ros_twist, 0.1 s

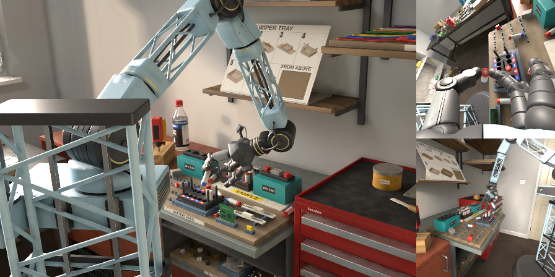R 567 -161 1038, 20 85 -49, 68 -48 -56, 12, tips 0 -19 175, 30 98 176, 0 16 178, -30 95 176. Base. Camera -934 -416 1633, 94 16 -31, 16 -99 -4

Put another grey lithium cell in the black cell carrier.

twist: {linear: {x: 0.027, y: 0.098, z: -0.036}, angular: {x: -0.04, y: -0.91, z: 0.98}}
gripper: {position: 0.000}
thumb: {thumb_x: 0.000, thumb_y: 0.000, thumb_z: 0.000}
index: {index_x: 0.000, index_y: 0.000, index_z: 0.000}
middle: {middle_x: 0.000, middle_y: 0.000, middle_z: 0.000}
ring: {ring_x: 0.000, ring_y: 0.000, ring_z: 0.000}
cmd_vel: {linear: {x: 0.000, y: 0.000}, angular: {z: 0.00}}
